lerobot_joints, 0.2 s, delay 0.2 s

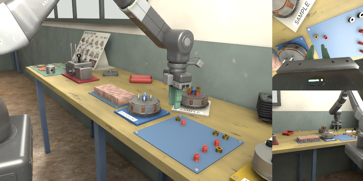R joints -11 56 71 0 53 11, 646 52 72, 0 0 -100, 0 -100 0, 25. Torso joints 472. Base. Camera 215 -562 360, 39 87 -31, 91 -41 2
{"j1.pos": -11.5, "j2.pos": 55.5, "j3.pos": 71.4, "j4.pos": -0.1, "j5.pos": 53.2, "j6.pos": 11.4, "grip.pos": 22, "t1.pos": 472.5, "forward.pos": 0.0, "left.pos": 0.0, "turn_left.pos": 0.0}

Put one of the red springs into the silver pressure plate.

{"j1.pos": -7.6, "j2.pos": 59.5, "j3.pos": 68.5, "j4.pos": -0.2, "j5.pos": 51.9, "j6.pos": 12.0, "grip.pos": 22, "t1.pos": 472.5, "forward.pos": -0.2, "left.pos": 0.0, "turn_left.pos": 0.0}
